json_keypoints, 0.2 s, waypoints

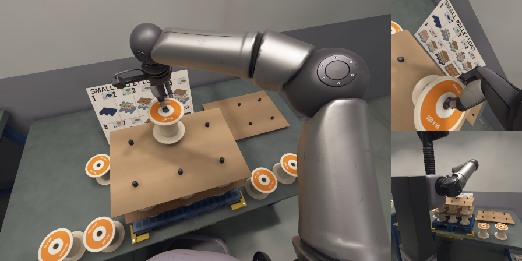R 466 118 373, -32 -21 -92, 88 31 -37, 19, tips 13 13 104, 18 45 105, 4 44 104, -11 40 103. Base. Camera 123 5 756, 57 4 -82, 7 -100 0
{"arm": {"points": [504.0, 144.2, 483.4, 448.6, 112.4, 379.9, 483.1, 124.5, 365.2], "thumb": [12.7, 12.5, 104.3], "index": [17.6, 45.4, 105.3], "middle": [4.4, 43.8, 104.2], "ring": [-11.0, 40.1, 102.5]}, "base": [0.0, 0.0, 0.000]}

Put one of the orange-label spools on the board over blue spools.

{"arm": {"points": [503.9, 145.6, 467.9, 455.2, 114.7, 362.0, 476.6, 122.0, 352.8], "thumb": [13.1, 28.8, 102.0], "index": [17.1, 39.4, 103.2], "middle": [4.1, 38.2, 101.2], "ring": [-10.8, 38.9, 102.4]}, "base": [0.1, 0.1, 0.000]}
